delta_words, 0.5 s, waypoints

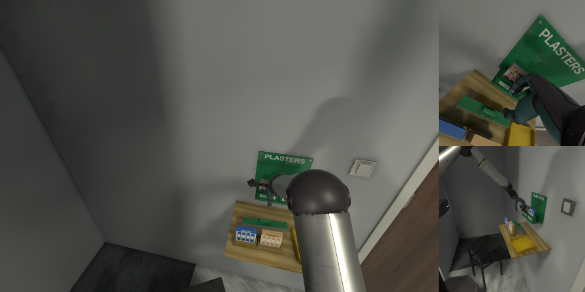R 219 722 635, 0 100 2, 20 -1 98, 34, tips 15 22 124, 24 72 125, 6 71 125, -10 40 66, -21 39 59. Base. Camera 1787, 0 57 82, 100 0 0

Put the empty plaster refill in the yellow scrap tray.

R right 12 up 68 away 65 tipnear 1 cw 1 tipright 1t500500500i500500501m500500500r500500500l500500500 B500500500
